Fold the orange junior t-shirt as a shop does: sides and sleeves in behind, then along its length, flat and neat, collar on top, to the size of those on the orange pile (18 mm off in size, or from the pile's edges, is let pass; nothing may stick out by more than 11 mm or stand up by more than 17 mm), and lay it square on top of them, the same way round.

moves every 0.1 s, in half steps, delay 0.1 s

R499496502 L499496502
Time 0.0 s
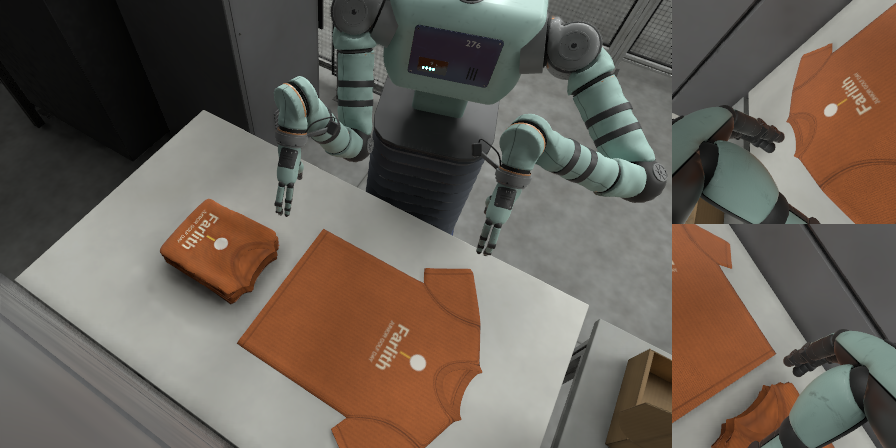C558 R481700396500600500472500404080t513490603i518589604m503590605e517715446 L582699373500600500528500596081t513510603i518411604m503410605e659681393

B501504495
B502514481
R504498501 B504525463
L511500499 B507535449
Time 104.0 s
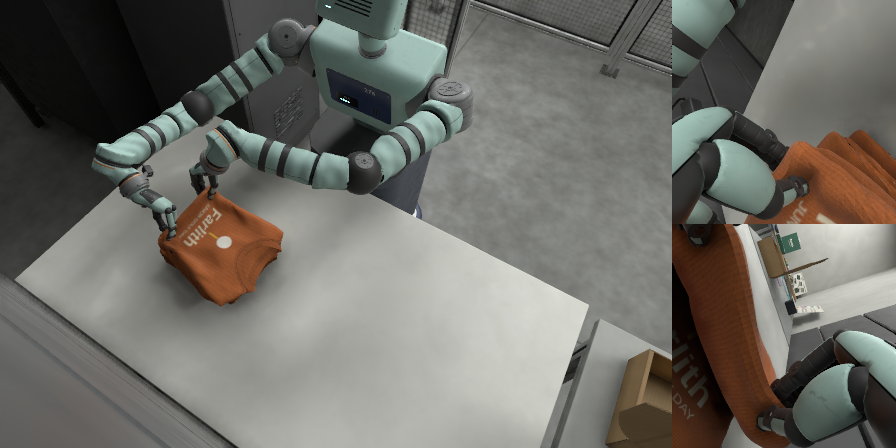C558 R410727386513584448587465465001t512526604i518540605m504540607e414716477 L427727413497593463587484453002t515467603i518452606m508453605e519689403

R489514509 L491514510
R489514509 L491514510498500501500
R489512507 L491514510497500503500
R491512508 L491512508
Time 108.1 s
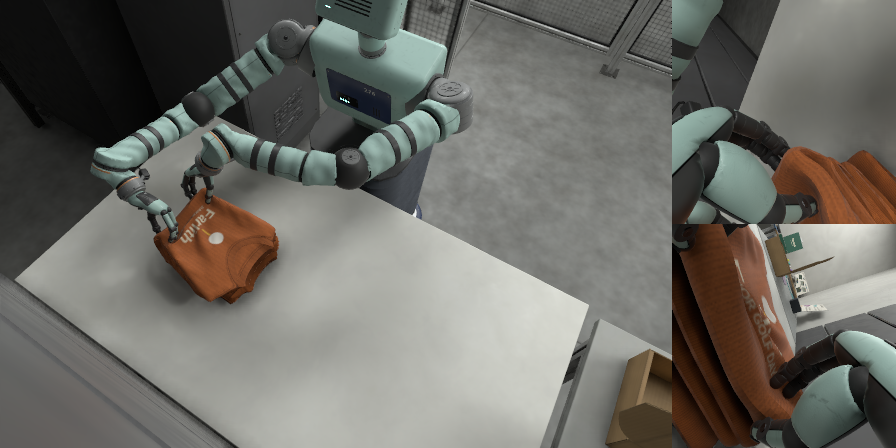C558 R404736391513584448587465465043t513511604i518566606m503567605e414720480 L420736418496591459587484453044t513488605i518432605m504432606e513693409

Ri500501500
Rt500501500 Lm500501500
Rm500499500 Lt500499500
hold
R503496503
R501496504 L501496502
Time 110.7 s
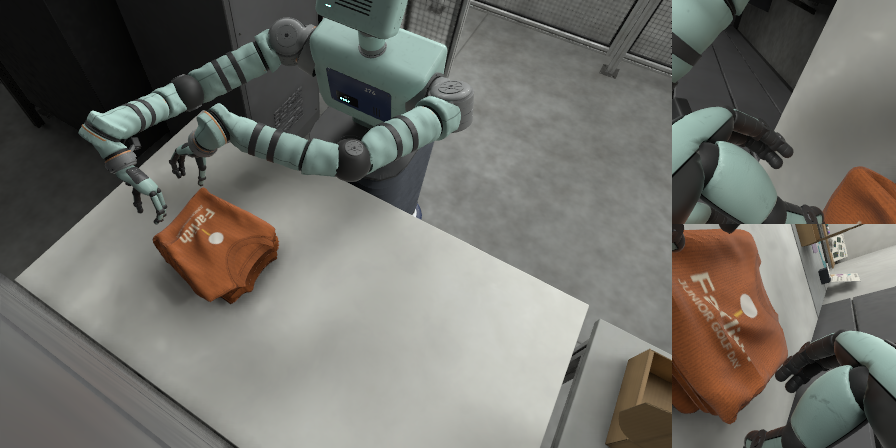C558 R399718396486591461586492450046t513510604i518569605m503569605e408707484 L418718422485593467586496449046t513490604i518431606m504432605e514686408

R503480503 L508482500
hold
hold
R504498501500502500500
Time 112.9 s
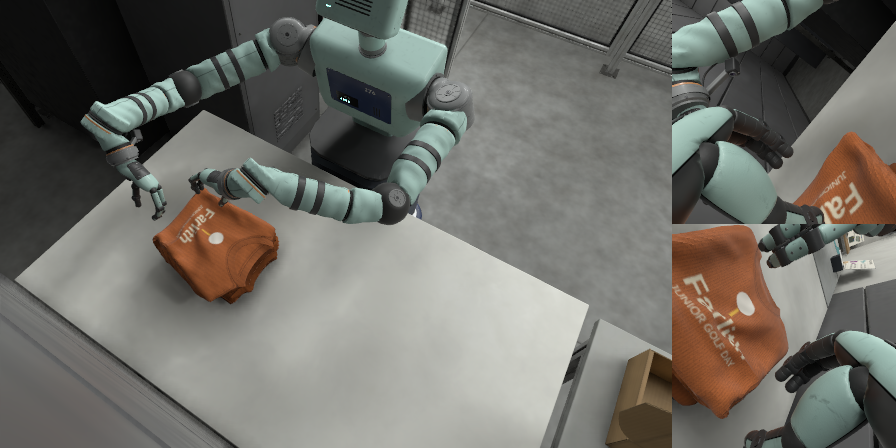C558 R399716396482591463586496449046t513510604i518569605m503569605e408705484 L434715403469595506582530451046t513490604i518431606m504432605e536701390

L547498439519494512500
L547500439515494513500
L548502437513494512500
L546504434511492512500e539520489
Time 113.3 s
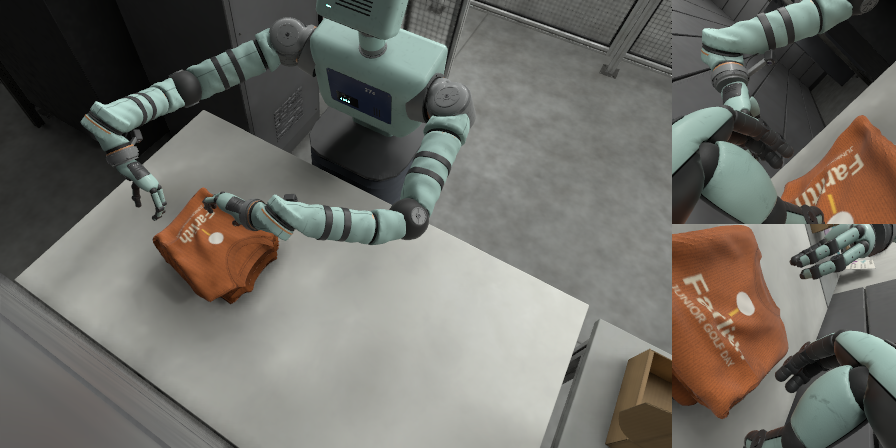C558 R399716396482591463586496449046t513510604i518569605m503569605e408705484 L445715388459589520580545461046t513490604i518431606m504432605e549710385

L545508432507490511500
L544512430505490512500
L541516431504490514500
L541522433503488511500
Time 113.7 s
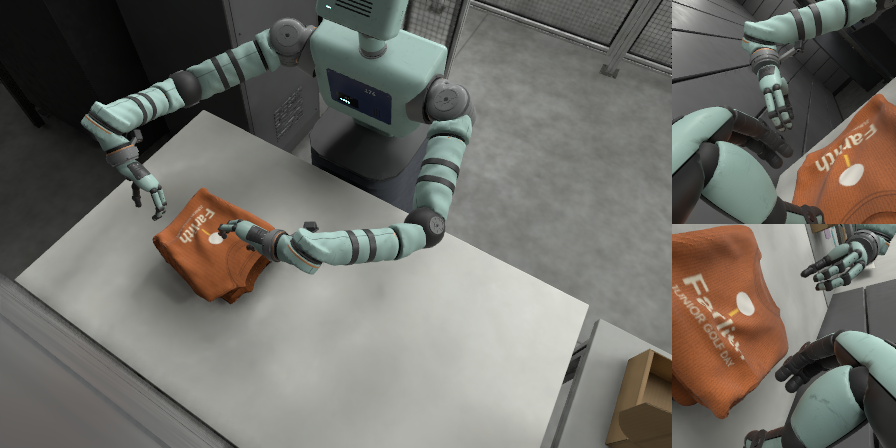C558 R399716396482591463586496448046t513510604i518569605m503569605e407705484 L453717374451584521578554469046t513490604i518431606m504432605e556713384

L538524436503488511500
L535526439503490511500
L530528446501490511500
L526528454502490509500
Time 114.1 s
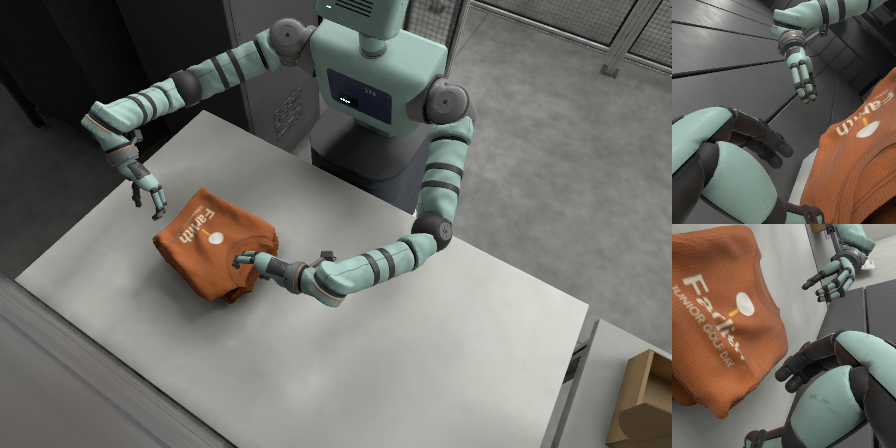C558 R399716396482591463586496449046t513510604i518569605m503569605e407705484 L461723359442579520575561476046t513490604i518431606m504432605e560719385

L525532459502492509500
L521540464502494509500
L517544470502494507500
L516546474500494506500
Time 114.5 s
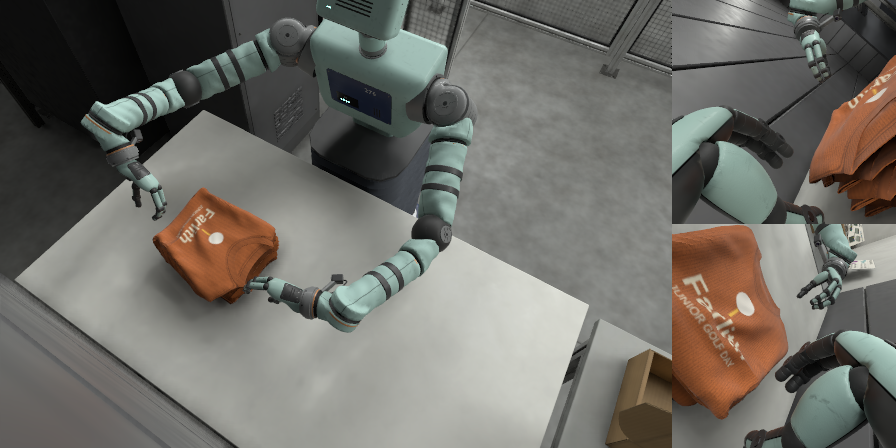C558 R399716396482591463586496448046t513510604i518569605m503569605e407705484 L465730349435574517572567482046t513490604i518431606m504432605e561724386

L514544479500494506500
L511540484501494504500
L506522493
L504504499
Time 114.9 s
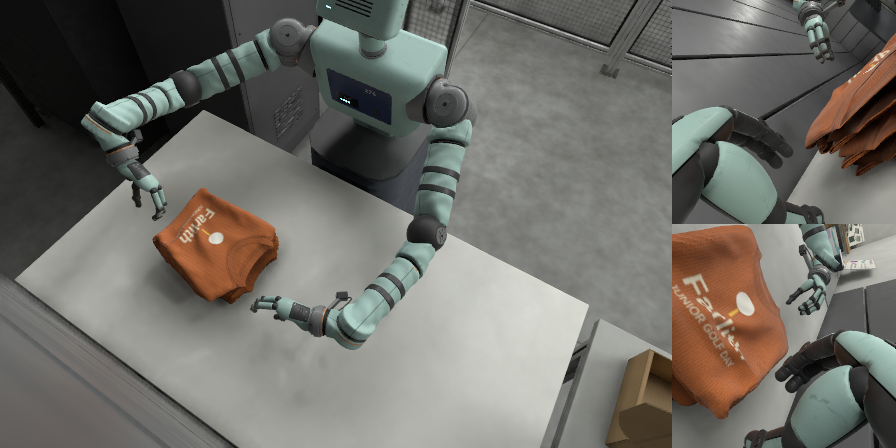C558 R399716396482591463586496448046t513510604i518569605m503569605e407705484 L468741344431571515569571485046t513490604i518431606m504432605e559727388

hold
hold
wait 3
L501494504
hold
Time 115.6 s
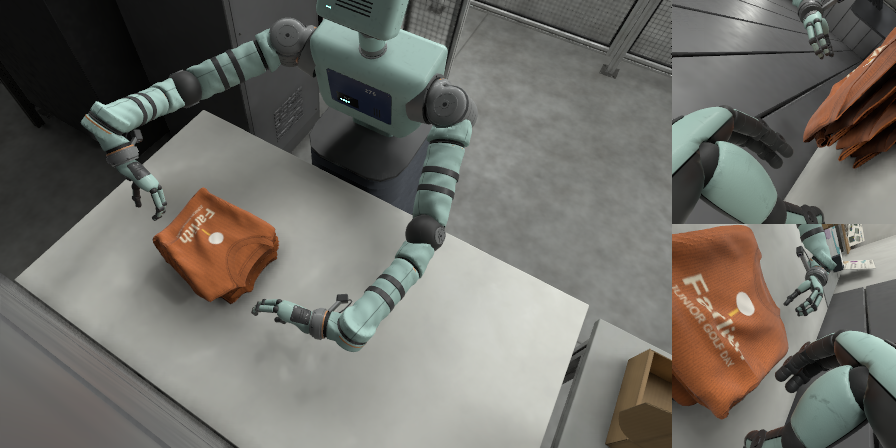C558 R399716396482591463586496448046t513510604i518569605m503569605e407705484 L468742343431571515569570485046t513490604i518431606m504432605e558727388

hold
hold
R503492503 L503490503
R503478503e505476497 L503476503499500502500e483478508
R503462503e513456498 L503462503e470454516
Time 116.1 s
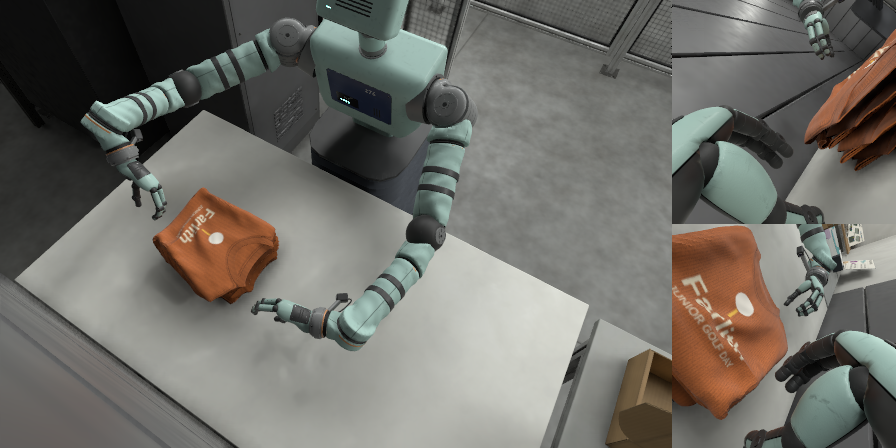C558 R399714396482591463586496449046t513510604i518569605m503569605e407703484 L468740343431571515569571486046t513490604i518431606m504432605e558726389

R505448506498500501500e518446495 L502448507498500501500e465434519
R504442507e521444492 L504442507e468426518
R503448503e522444488 L504446501e467416513
R502458501e522450488 L507454490498496499500e464408510
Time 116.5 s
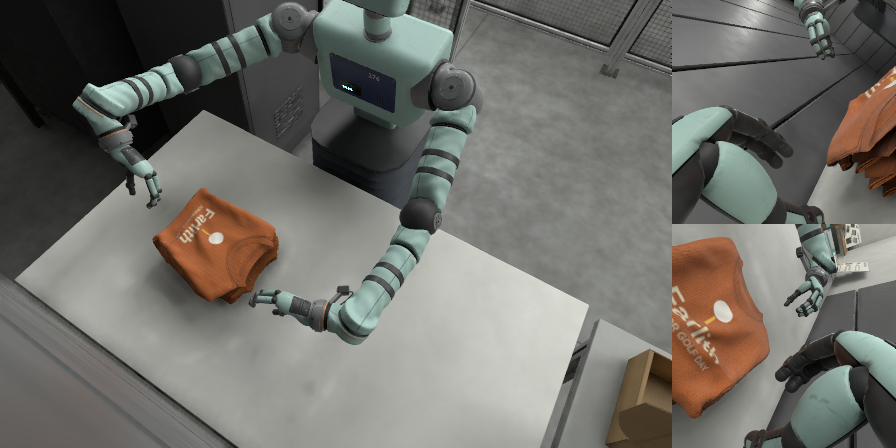C558 R399702397481591462586496449046t513510604i518569605m503569605e411691484 L468728343430570514568571485046t513490604i518431606m504432605e552711392

R500462500e522452490 L504454499e471418514
R500456500e522446490 L501438519498502499500e485432516
R503456503e522448490 L504426522496502501500e494438513
R505458504e522448488 L508424517495500503500e500432508
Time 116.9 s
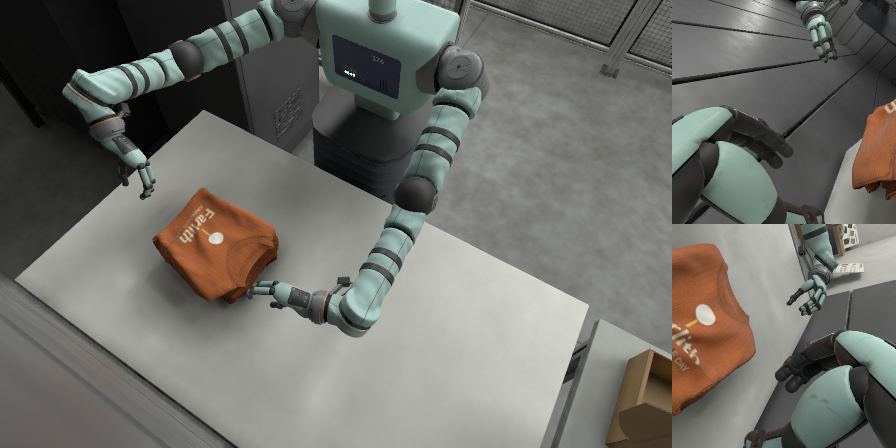C558 R399695396482591462586496449046t513510604i518569605m503569605e414683484 L468717344430570513568571484046t513490604i518431606m504432605e549700395

R504458501e523444486 L507420512495500503500e500426506
R502460501e523444486 L507424511e500428506
R502462501502500501500e524448484 L507430511498500501500e490390499
R502468501e525450485 L508442509495500503500e482344497
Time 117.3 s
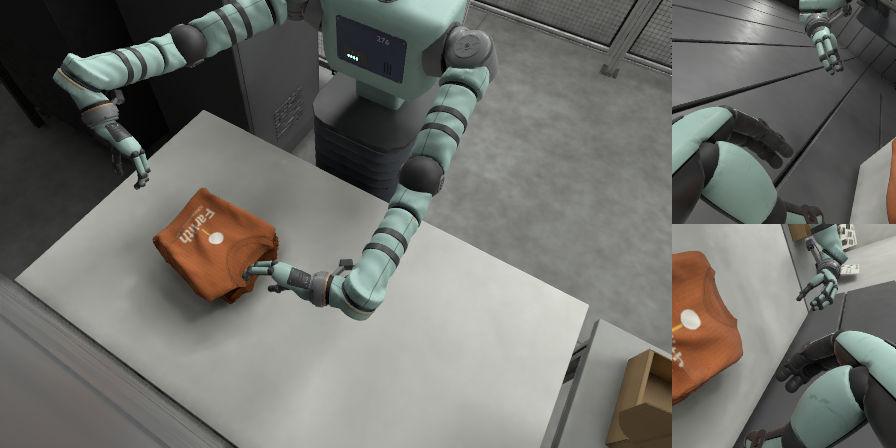C558 R399686396482591463586496449046t513510604i518569605m503569605e418671482 L469701345429569511567572482046t513490604i518431606m504432605e549686397

R502480501e520464487 L507460511e493408502
R503494503500500500500
hold
R502498501
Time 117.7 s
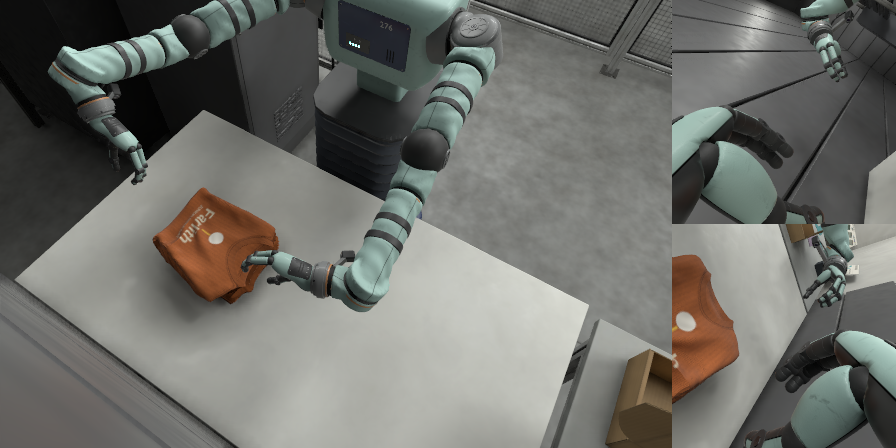C558 R399684396482591463586496449046t513510604i518569605m503569605e422665481 L469695346428568510566573480046t513490604i518431606m504432605e548667397

hold
hold
L509504513500498500500t500496500i500504500m500504500e517586511
L514514523502494501500t500495500i500505500m500505500
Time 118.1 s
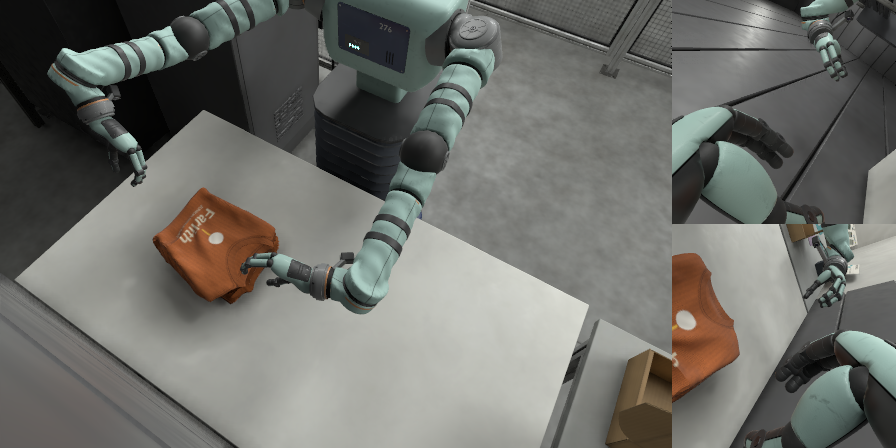C558 R399684396482591463586497449046t513510604i518569605m503569605e421665481 L469695345428569510566572481046t513490604i518431606m504432605e548667397

L519518533504492501500t500497500i500501500m500501500
R504494501 L520526537504492501500t501486498i500508499m500504499
L523536542504490501500t500499500i500502500m500501500
L524540547504486501500t500490498i500509498m500505499
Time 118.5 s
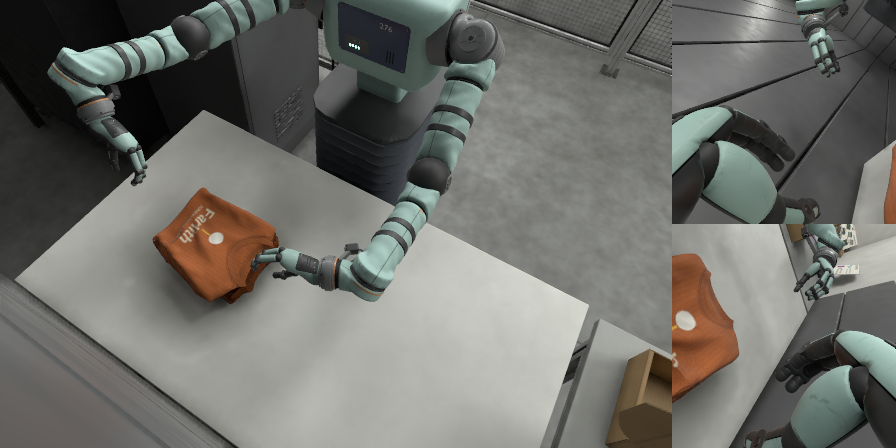C558 R399684396482591463586497449046t513510604i518569605m503569605e422665480 L473702352428569506568572488030t513480604i518439605m504437605e558699406

L523544550506484502500t499505501i500498500m500500501
L522546552506482502500
L523546555504482501500e538568561
L523546555502480501500m500499500e549558558
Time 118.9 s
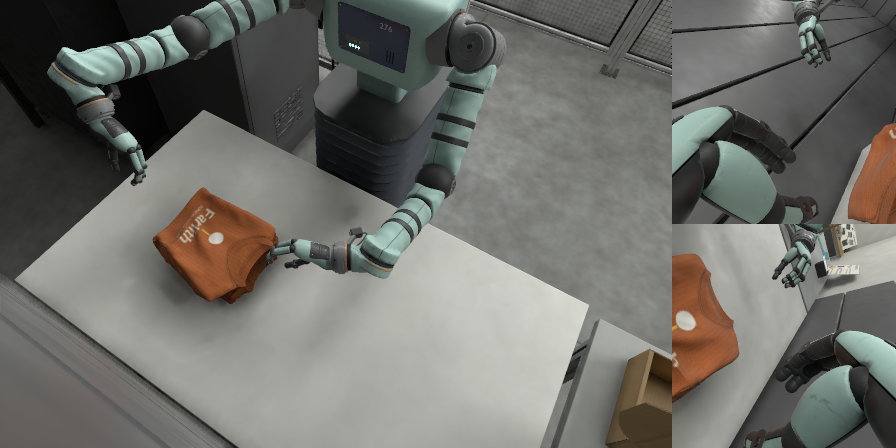C558 R399683396482591463586496449046t513510604i518569605m503569605e422665480 L478713363428569498569572500034t512484605i518437605m504437606e567717419

L521548556502480501500e554550556
L520548558503480503500e549546560
L520546558503478503500e548540564
L516544559501476502500e546532564
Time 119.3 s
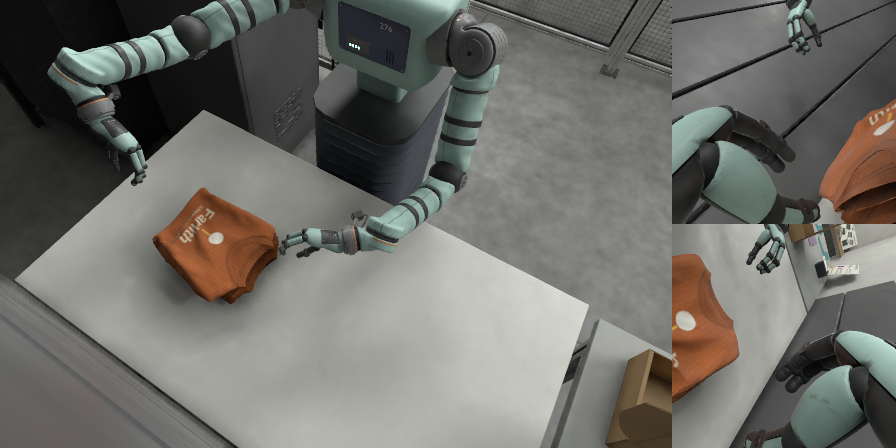C558 R399683396482591463586497449046t513510604i518569605m503569605e422664480 L482724375428568487567573513036t512485605i518437605m504436605e579728433

L513542562499476502500e539528566
L509540561499476502500e525526570
L505538560499474502500e510524580
L502534557499474504500e497520587
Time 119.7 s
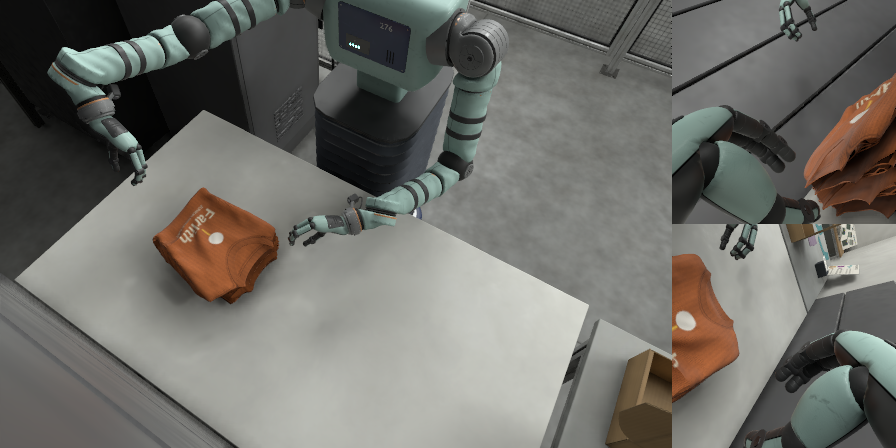C558 R399683396482591463586497449046t513510604i518569605m503569605e422664480 L485734388431567473562574526036t512485605i518437605m504436605e585734450

L501530554497476503500e485514594
L500526550497478503500e475508593
L500522542497480503500e476502581
L500514527498486501500e486498546
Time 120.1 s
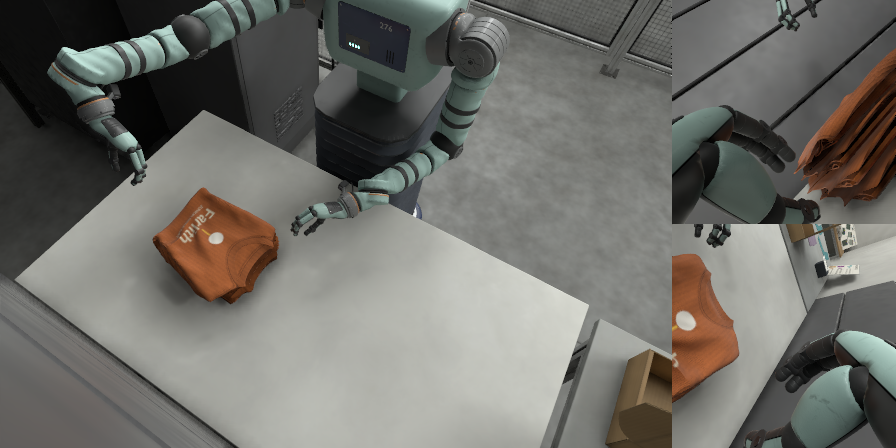C558 R399683396482591463586496449046t513510604i518569605m503569605e422664480 L485740397435565461556576534036t512485605i518437605m504436605e583736466

Le494498513
hold
hold
hold
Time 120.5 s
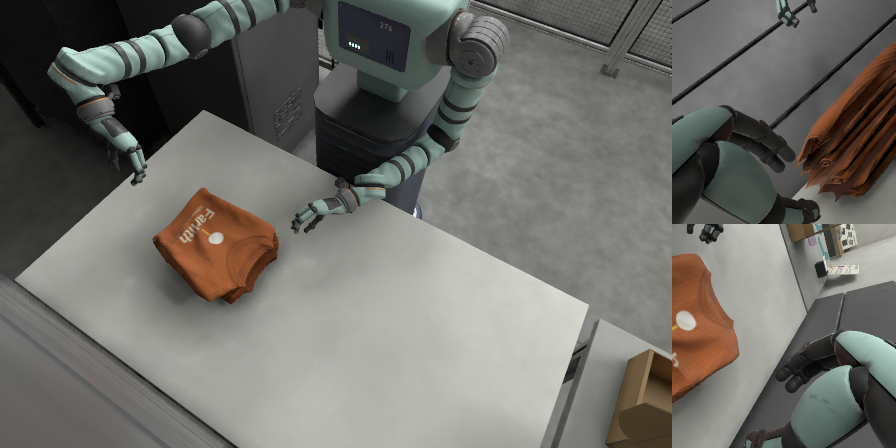C558 R399684396482591463586497449046t513510604i518569605m503569605e422664480 L484741399436564458554576535036t512485605i518437605m504436605e581735472

hold
L494492505t500494500i500505500m500505500
L486486506
L479484506t500494500i500505500m500505500e480500498
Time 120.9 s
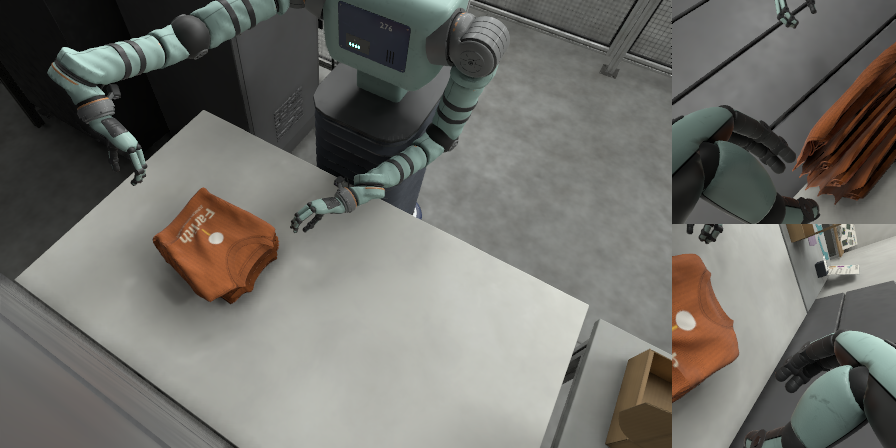C558 R399683396482591463586497449046t513510604i518569605m503569605e422664480 L483740400436565458554576535031t512482605i518439605m504439605e580735472

L477486508t501496499m500502499e483500493
L475486507t501487496i500508498m500505498e481498494
L473486507t500498500i500501500m500501500e477496493
L474488505t501492498i500505499m500503500e478498491
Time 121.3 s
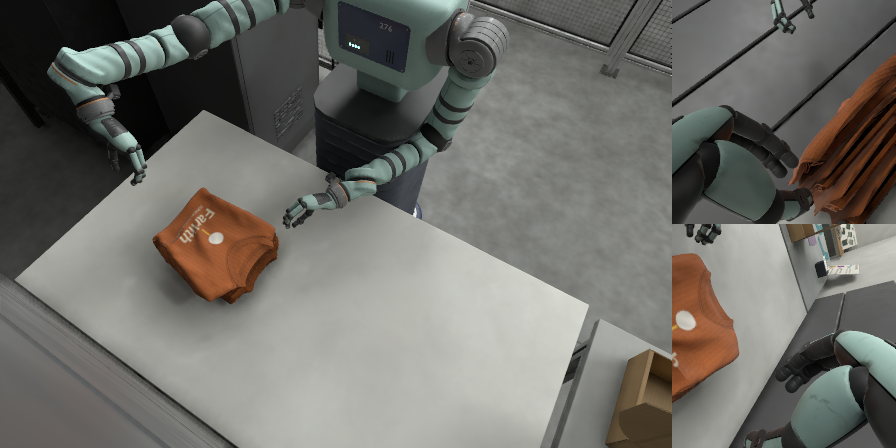C558 R399683396482591463586497449046t513510604i518569605m503569605e422664480 L477738401436564458554576535014t513472603i518446604m504444604e575735472

L474490503t500505502i500498501m500500501e479498487
L473492498
L474494496
L478494496e482498482
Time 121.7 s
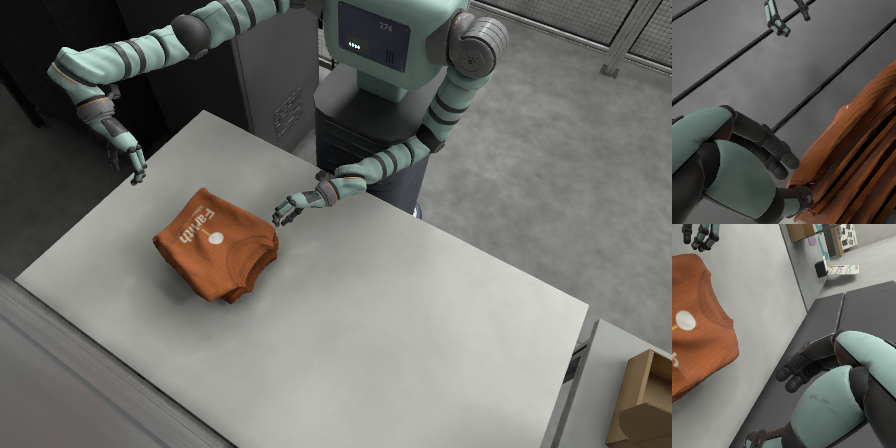C558 R399683396482591463586497449046t513510604i518569605m503569605e422664480 L471736401436564458554576535018t513475604i518445605m504444605e571734470

L482494497
L490496499
L498496499501502502500
hold
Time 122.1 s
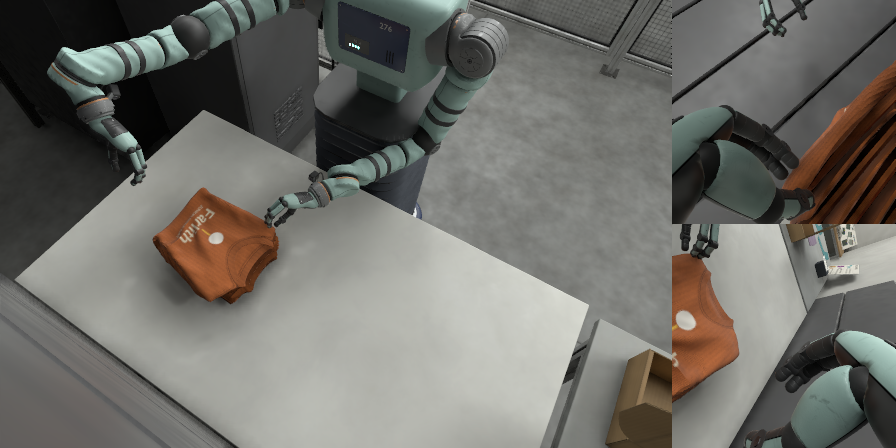C558 R399683396482591463586496449046t513510604i518569605m503569605e422664480 L467736400436564458554577535020t513477605i518444605m504444605e568734468

L504496501500500500500
hold
hold
hold
hold
